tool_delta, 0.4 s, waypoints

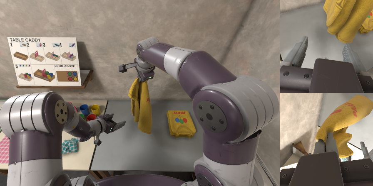R 7 365 483, -9 87 49, 42 48 -77, 7. L -129 598 400, 45 60 66, 82 0 -57, 80. Base. Camera 1667, 0 69 72, 100 0 0

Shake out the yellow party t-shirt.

R500500500500500500498 B500500500
